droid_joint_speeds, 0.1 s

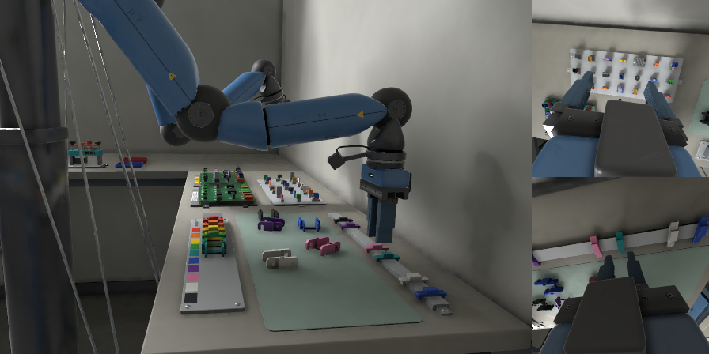R joints 0 29 70 0 -100 -8, 607 -218 55, -1 0 -100, 13 -99 0, 26. L joints 23 8 122 0 -105 -23, 493 391 182, 39 16 -91, 3 -99 -16, 94. Torso joints 761. Base. Camera 368 -916 278, 4 98 -17, 100 -4 2

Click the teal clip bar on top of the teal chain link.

[0.00, 0.12, -0.33, -0.01, 0.19, 0.02, 0.72, 0.00, 0.00, -0.01, 0.00, 0.00, 0.00, 0.00, 0.000, 0.000, 0.000, 0.00]
